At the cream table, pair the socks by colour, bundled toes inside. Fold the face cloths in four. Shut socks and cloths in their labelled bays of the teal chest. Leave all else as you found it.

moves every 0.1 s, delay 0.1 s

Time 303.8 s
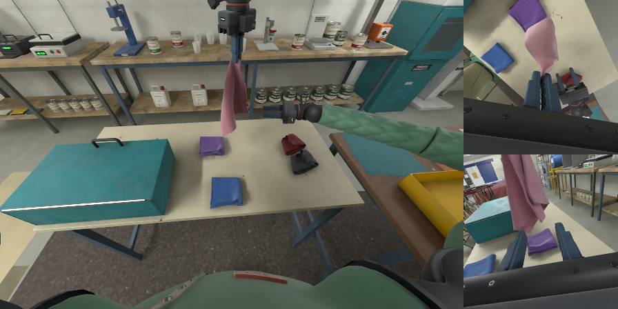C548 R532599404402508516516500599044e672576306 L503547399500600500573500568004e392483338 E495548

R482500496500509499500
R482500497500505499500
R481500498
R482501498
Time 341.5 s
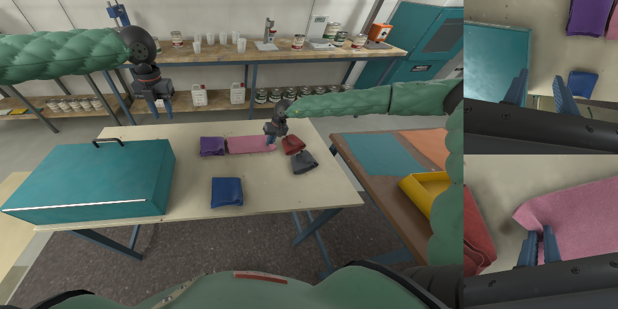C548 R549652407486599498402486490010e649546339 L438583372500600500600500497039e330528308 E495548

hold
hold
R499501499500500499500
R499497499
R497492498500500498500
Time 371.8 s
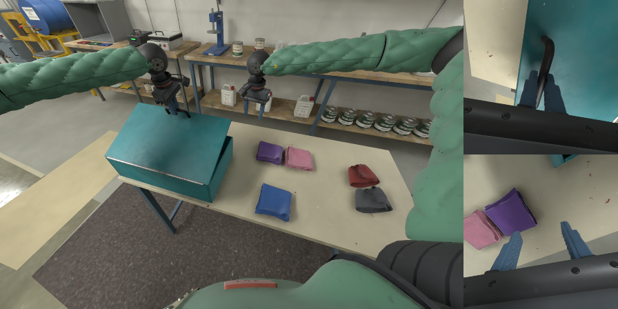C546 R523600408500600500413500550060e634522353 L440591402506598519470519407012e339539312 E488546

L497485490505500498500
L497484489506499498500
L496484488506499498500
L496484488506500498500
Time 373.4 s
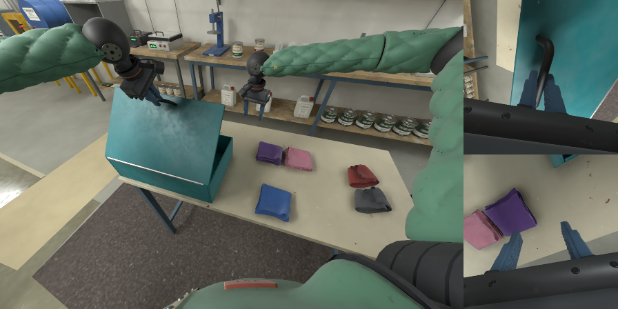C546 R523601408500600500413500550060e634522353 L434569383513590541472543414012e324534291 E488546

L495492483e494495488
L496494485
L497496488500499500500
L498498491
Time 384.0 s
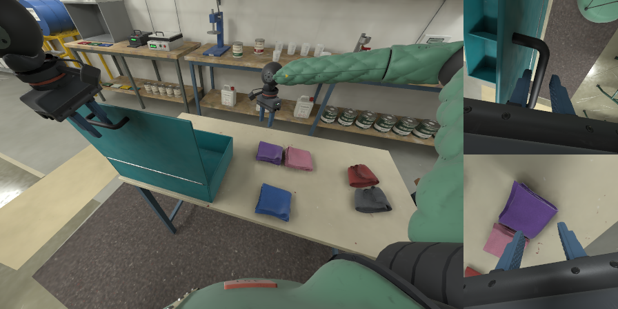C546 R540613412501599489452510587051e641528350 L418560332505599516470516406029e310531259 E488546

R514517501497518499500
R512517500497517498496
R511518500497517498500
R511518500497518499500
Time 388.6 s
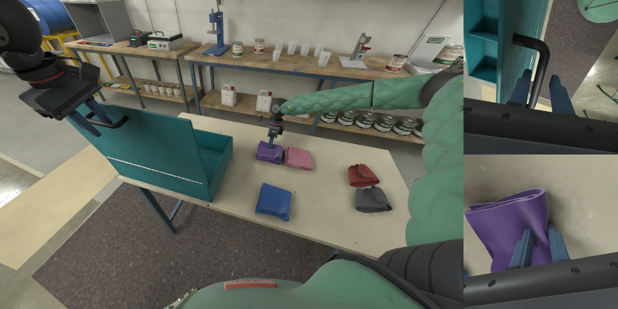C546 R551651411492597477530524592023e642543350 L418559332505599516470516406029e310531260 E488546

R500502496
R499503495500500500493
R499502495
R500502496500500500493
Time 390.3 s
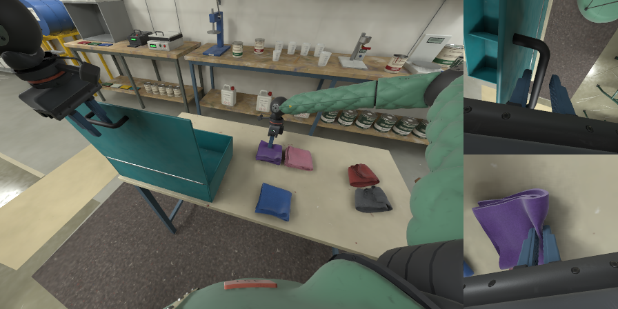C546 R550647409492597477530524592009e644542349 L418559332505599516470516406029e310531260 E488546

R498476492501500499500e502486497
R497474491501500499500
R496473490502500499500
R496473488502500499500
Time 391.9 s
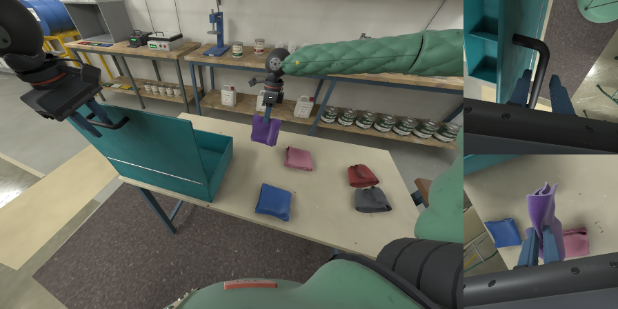C546 R533595393494598483531518594009e647521342 L418560332505599516470516406029e310531260 E488546

R457473494
R454479495
R454487495
R453494495e460488523
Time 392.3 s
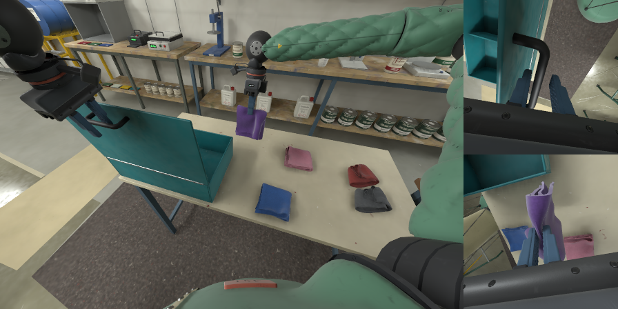C546 R515584391494598483531518593009e635513350 L418560332505599516470516406029e310531260 E488546

R453497496e458489522
R452498496499499500500e457492522
R451499495e457495521
R450498496500500501500e454496520
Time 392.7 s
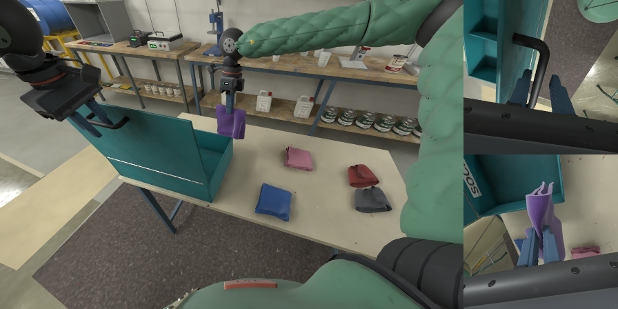C546 R494583389495598482530519593009e618508359 L418560332505599516470516406029e310531260 E488546

R448499496500500501500e452497519
R448499497e450499518
R448500498499500501500e451500516
R450500498e452499513
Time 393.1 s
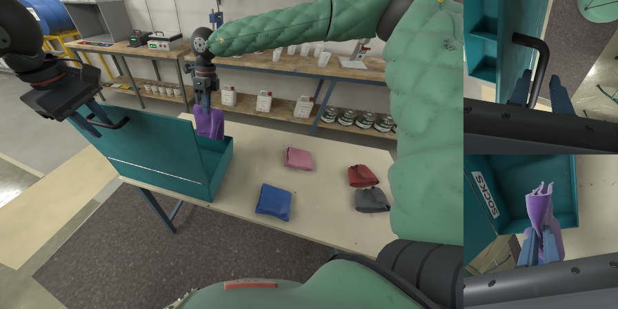C546 R472582388495598481530520593009e598506367 L418560332505599516470516406029e310531260 E488546

R452499497
R452500498500500501500
R453500499499500501500
R455502500
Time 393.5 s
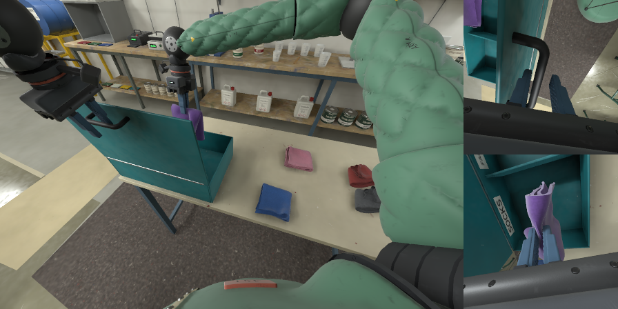C546 R451582388494598480530521593009e578506372 L418560332505599516470516406029e310531260 E488546

R456502501499500501500e455505505
R455504501498500501500
R456505501
R458507501499500501500
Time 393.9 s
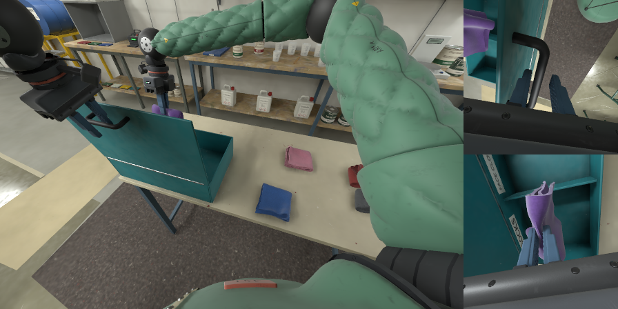C546 R432583389493597477530523593009e559508374 L418560332505599516470516406029e310531260 E488546

R461507500499500502500
R466508499498500502500
R471508498
R475510496498500501500
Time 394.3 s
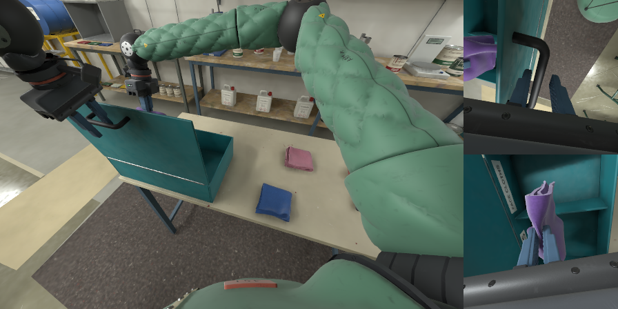C546 R416586389492597475529526592009e543513375 L418560332505599516470516406029e311531260 E488546

R478514494498500501500
R481517494498500501500e476513499
R483520494498500501500
R486521493498500501500
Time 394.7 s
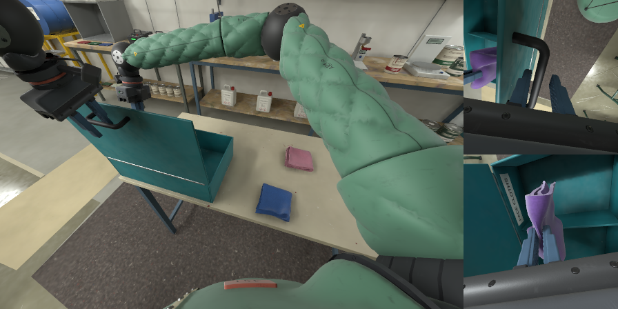C546 R406593387492596473529529591009e533518375 L418560332505599516470516406029e311531260 E488546

R490519493
R494514494499500501500
R497510496499500501500
R500505498
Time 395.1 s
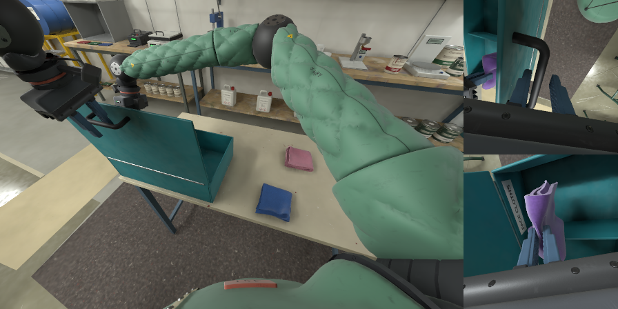C546 R402600385491595471529530591009e528523375 L418560332505599516470516406029e311530260 E488546

hold
hold
hold
hold
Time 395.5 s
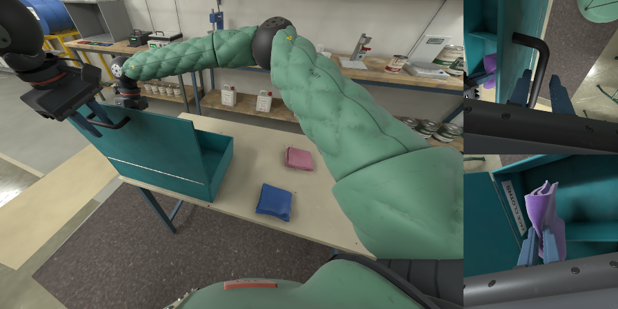C546 R401601384490595471529531591009e528524375 L418560332505599516470516406029e311531260 E488546

R502500499
R503500500
hold
hold
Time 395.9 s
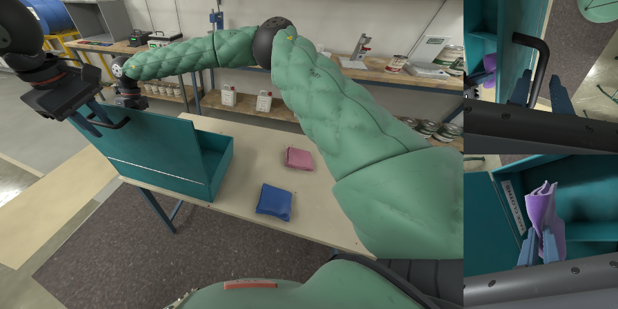C546 R402601385490595471529531591009e528524375 L418560332505599516470516406029e311531260 E488546

hold
hold
hold
hold
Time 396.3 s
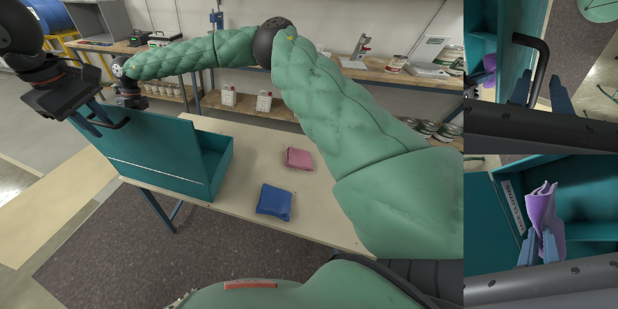C546 R402601385490595471529531591009e528524375 L418560332505599516470516406029e311531260 E488546

R501503496499500500500
R500506492498500501500
R498510489497500501500
R497513487496500501500
R496517484495500502500
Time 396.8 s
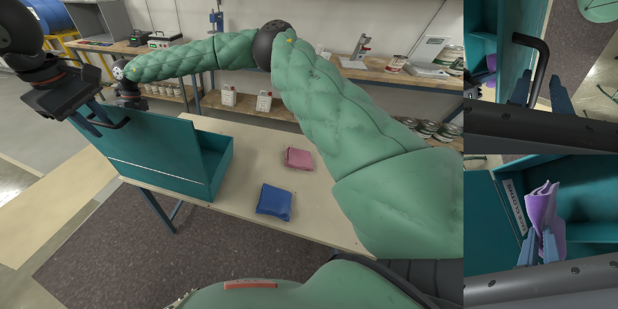C546 R401603382490594469529533590009e528526375 L418560332505599516470516406029e311531260 E488546

R496519483495500502500
R497519484495500502500
R497518486495500502500
R498517488495500502500
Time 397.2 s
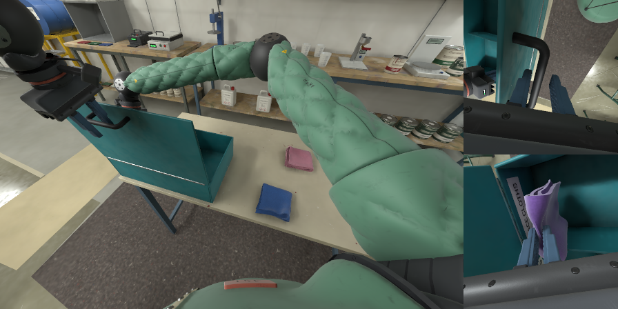C546 R399611376488592462528539588009e527533376 L418560332505599516470516406029e311531260 E488546

R498517488496500501500
R498516490497500501500
R499515492497500501500
R501515496496500501500
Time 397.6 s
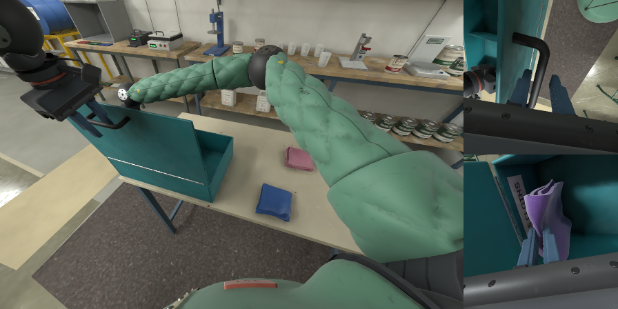C546 R397618371487589457527545585009e527540377 L418560332505599516470516406029e311531260 E488546

R502513500497500502500
R503513505497500502500
R504511510497500501500
R505509513
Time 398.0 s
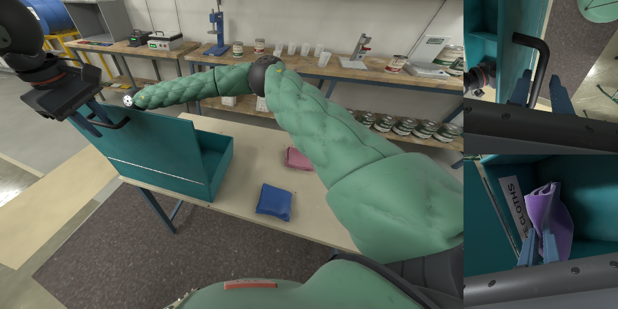C546 R398624372485587454526549583008e527546377 L418560332505599516470516406029e311530260 E488546

R506508514
R507507514e498505500
R507506516
R506505517
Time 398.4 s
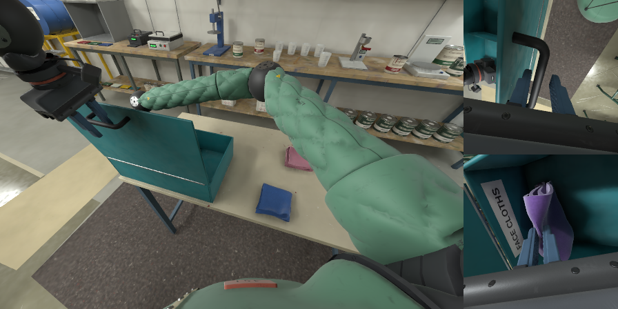C546 R400627378485586452526550582008e528549377 L418560332505599516470516406029e311530260 E488546

R506506516501500500500
R507508516502500499500
R507509516504500499500
R506510515505500499500
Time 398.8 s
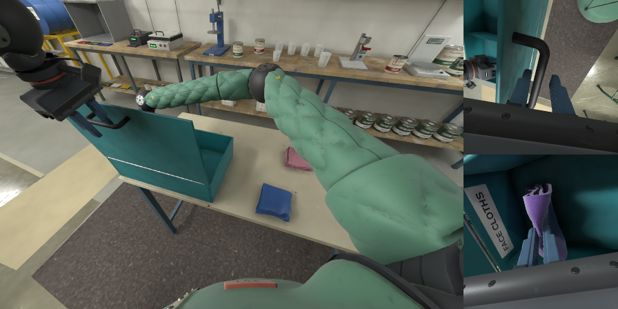C546 R402630385485587453527549583008e528550377 L418560332505599516470516406029e311530260 E488546

R506511514505500499500
R506512513506500498500
R506512513507500498500
R505512512508500498500
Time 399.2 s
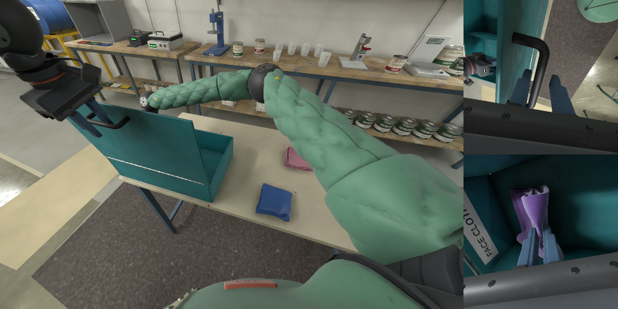C546 R404635391487591460527542586008e527550377 L418560332505599516470516406029e311530260 E488546

R505514511509500497500
R504514509509500497500
R503513508509500498500
R503512506508500498500
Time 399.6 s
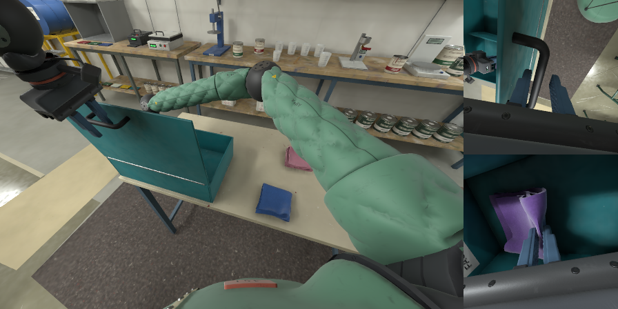C546 R406640396491595470529531591008e525549377 L418560332505599516470516406029e311530260 E488546

R503510504507500498500
R502508502505500498500
R501505501504500499500
R502503500
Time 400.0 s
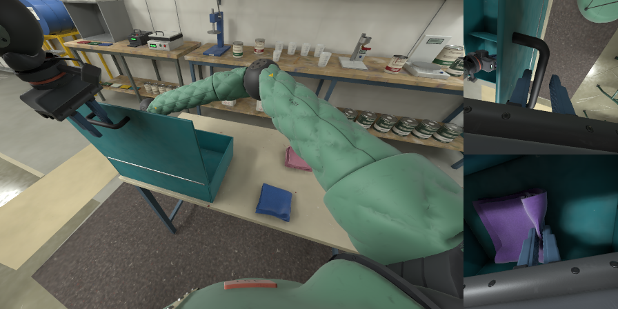C546 R406645399494598479530522593008e524547376 L418560332505599516470516406029e311530260 E488546

R502501500
hold
hold
R501500499501500500510
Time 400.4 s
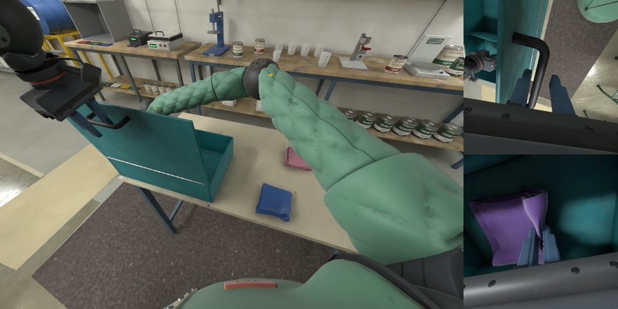C546 R406646399494598481530520593008e523547376 L418560332505599516470516406029e311530260 E488546

R501500500502500499517
R501500501504500499500
R502499503505500498516
R503498505507500498500e492489497
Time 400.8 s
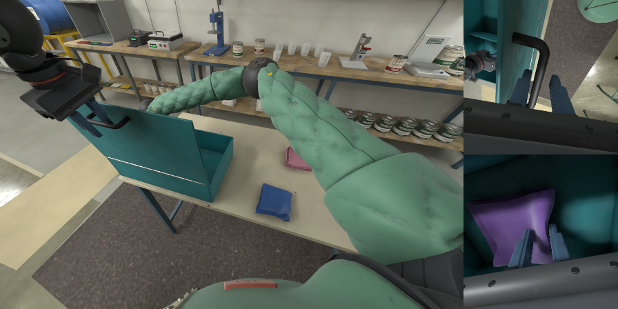C546 R406646399495599484530517594025e523546376 L418560332505599516470516406029e311530260 E488546

R503498507508500498503
R503496506507500498500
R503494505506500498500
R503491503505500498500
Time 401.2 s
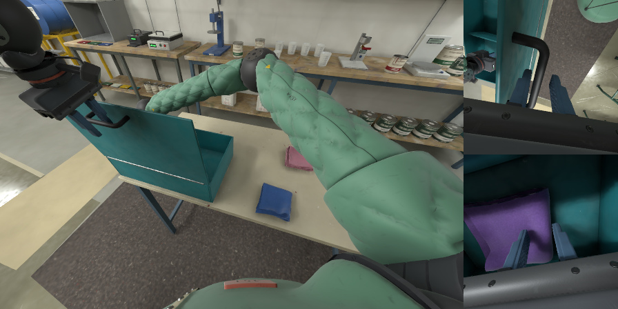C546 R407644402498600494530507595036e521540375 L418559332505599516470516406029e311530260 E488546

R502487502505500499503
R501482500
R501478499
R501473499
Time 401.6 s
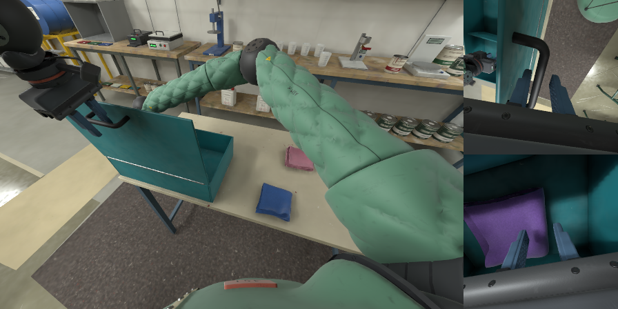C546 R408639403500600500530500595039e520534375 L418560332505599516470516406029e311530260 E488546

R501471498500500499503
R501468497
R501467496
R504467496e504482498
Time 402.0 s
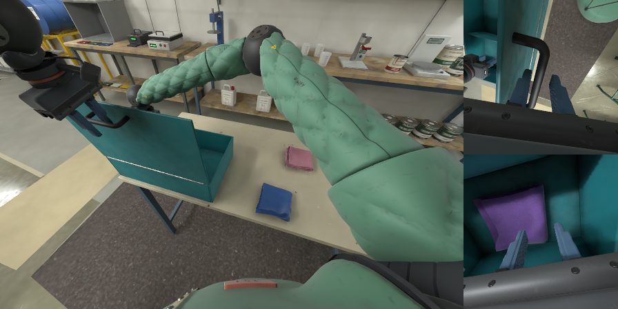C546 R407626403501600500530500595042e522527374 L418560332505599516470516406029e311530260 E488546

R506466495e506481498
R508468494e508482498
R509473495e507485498
R507477496
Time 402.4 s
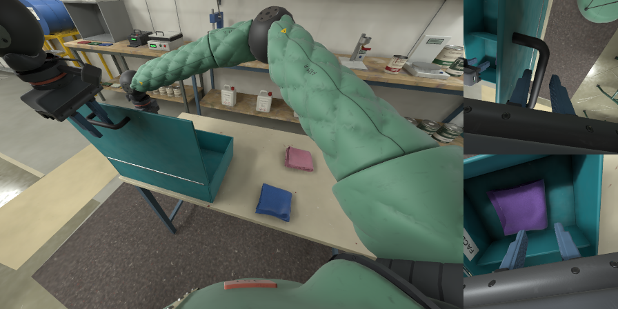C546 R409613401501600500530500595042e526518373 L418560332505599516470516406029e311531260 E488546

R504484496
R503492497
hold
hold
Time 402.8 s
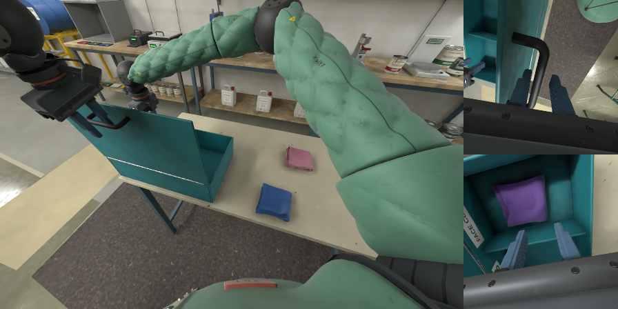C546 R411606400501600500530500595042e528513373 L418560332505599516470516406029e311531260 E488546

hold
R508498498500501501500
R516496496500502501500
R527494495500503500500
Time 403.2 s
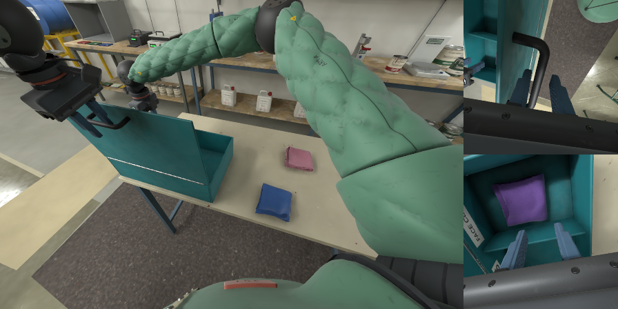C546 R412606399500600500531500595042e530513373 L418560332505599516470516406029e311531260 E488546

R534493492500504500500
R543491492500505501500
R547492492500506501500
R550495492500506500500e543486498
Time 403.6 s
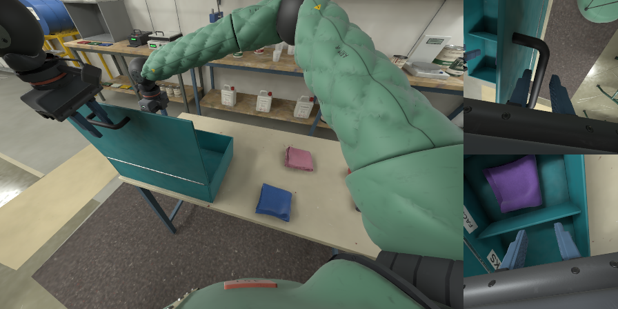C546 R426603397499600500536500593042e544508373 L418560332505599516470517406029e311531260 E488546

R552498492499507500500
R552499493499508501500
R552501494500508501500
R553502494500508501500
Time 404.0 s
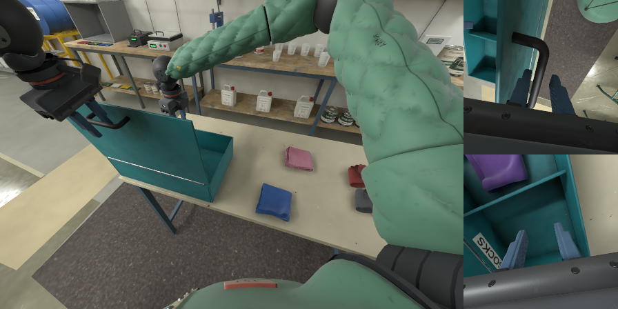C546 R446601394498600500546501589042e564502372 L418560332505599516470517406029e311531260 E488546

R554503495499509501500e547496492
R554504496499509501500
R554504496500508501500
R554504496500508501500
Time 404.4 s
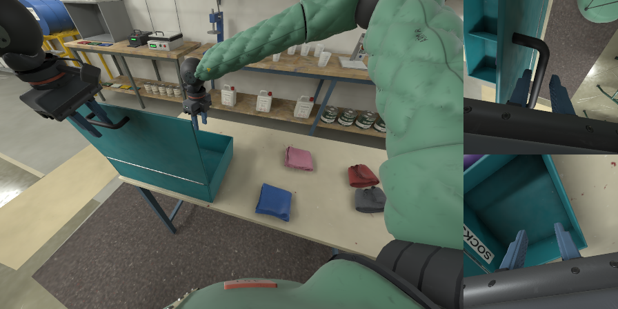C546 R468602392496600500556502583042e585500368 L418560332505599516470517406029e310531260 E488546

R555504497500509501500e549502485
R554505497499509501500e548501483
R553506497499508501500
R553506497500508501500
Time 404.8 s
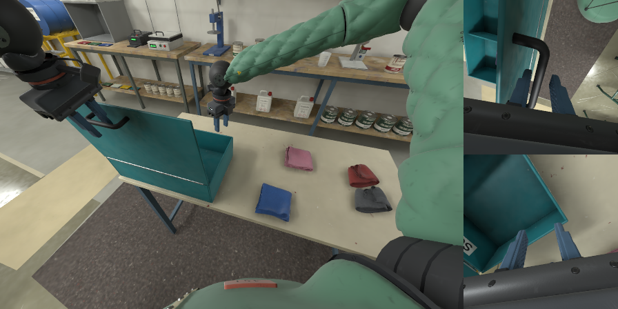C546 R490604391494600501566503575042e606500362 L418560332505599516470517406029e310531259 E488546

R553506497500509501500e554525481
R551506497499510501500e554528479
R552508498499511502500e550522475
R551508497499513502500e550526472
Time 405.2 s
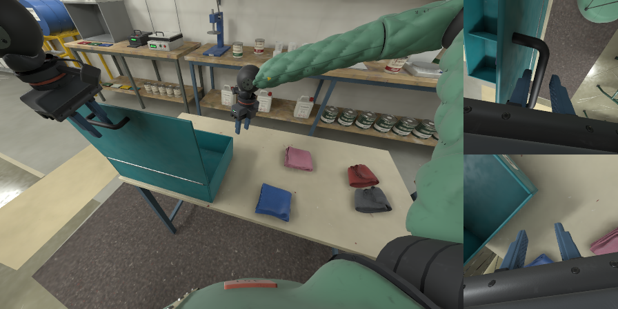C546 R512606390492600501575505565042e629509353 L418560332505599516470517406029e310531260 E488546

R551509497499515503500e550535470
R552512498498516503500e548532467
R552514498498515503500e541524466
R552516498498516503500e541529463
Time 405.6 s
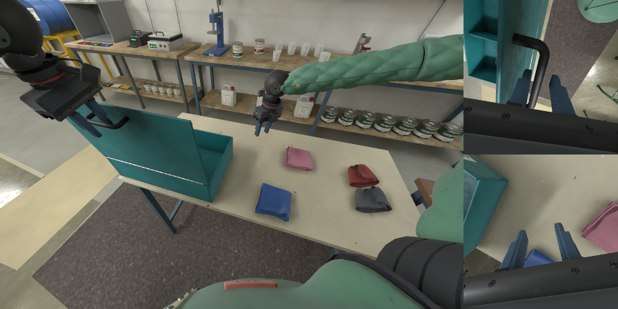C546 R534610389488599501587510548042e650520339 L418560332505599516470517406029e310531260 E488546

R551516498498516503500e540534461
R550518498498516503500
R547518498499515503500
R545518498499515503500
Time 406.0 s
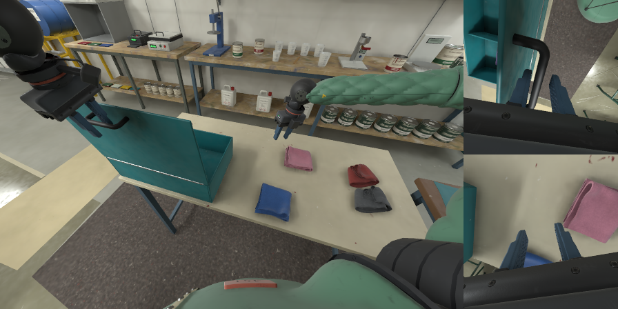C546 R556617389484599501595515526042e667533322 L418560332505599516470516406029e309531260 E488546

R543518498498516503500
R540519497498516502500
R536519497499514502500
R533519496499511502500
